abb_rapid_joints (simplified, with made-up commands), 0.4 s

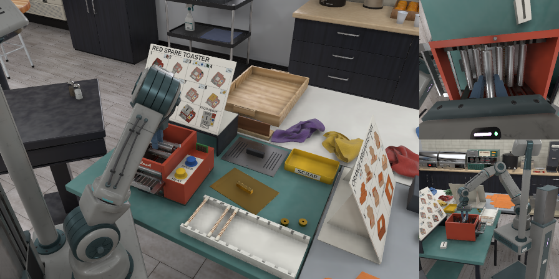R joints -13 33 59 106 -33 60 -47, 314 398 167, 1 0 -100, 73 69 0, 23. Torso joints 440. Base. Camera 136 -634 913, 28 77 -58, 94 -35 0
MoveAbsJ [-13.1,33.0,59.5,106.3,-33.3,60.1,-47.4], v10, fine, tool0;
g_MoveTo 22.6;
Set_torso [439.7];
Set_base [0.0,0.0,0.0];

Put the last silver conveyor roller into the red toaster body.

MoveAbsJ [-15.6,36.7,56.1,108.9,-37.8,55.1,-44.0], v150, fine, tool0;
g_MoveTo 14.6;
